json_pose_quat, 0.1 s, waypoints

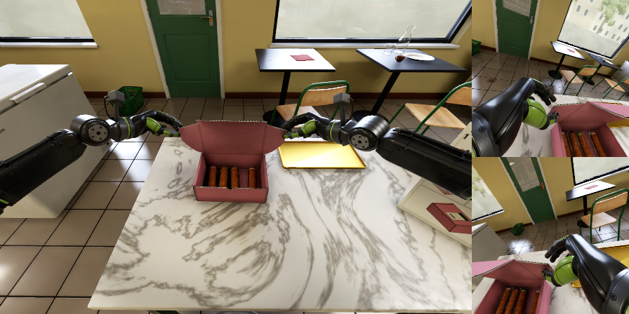R 599 -155 191, 18 80 -57, 98 -20 2, 22, tips 15 28 124, 23 66 125, 6 65 125, -10 40 66, -21 39 60. L 602 198 193, 16 -81 -56, -98 -17 -3, 21, tips 15 -28 124, 24 -64 125, 6 -64 125, -10 -40 66, -21 -39 60. Base. Camera 105 1 548, 72 1 -69, 1 -100 0
{"right": {"position": [0.599, -0.155, 0.191], "rotation": [0.286, -0.682, -0.565, -0.366], "gripper": 0.022, "thumb": [0.015, 0.028, 0.124], "index": [0.023, 0.066, 0.125], "middle": [0.006, 0.065, 0.125], "ring": [-0.010, 0.040, 0.066], "little": [-0.021, 0.039, 0.060]}, "left": {"position": [0.602, 0.198, 0.193], "rotation": [0.288, 0.672, -0.574, 0.368], "gripper": 0.021, "thumb": [0.015, -0.028, 0.124], "index": [0.024, -0.064, 0.125], "middle": [0.006, -0.064, 0.125], "ring": [-0.010, -0.040, 0.066], "little": [-0.021, -0.039, 0.060]}, "base": [0.000, 0.000, 0.000]}

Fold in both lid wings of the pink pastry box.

{"right": {"position": [0.595, -0.142, 0.191], "rotation": [0.276, -0.687, -0.558, -0.376], "gripper": 0.014, "thumb": [0.015, 0.032, 0.124], "index": [0.023, 0.062, 0.125], "middle": [0.006, 0.059, 0.125], "ring": [-0.010, 0.040, 0.065]}, "left": {"position": [0.602, 0.180, 0.193], "rotation": [0.284, 0.673, -0.573, 0.373], "gripper": 0.013, "thumb": [0.015, -0.032, 0.124], "index": [0.024, -0.059, 0.125], "middle": [0.006, -0.059, 0.125]}}
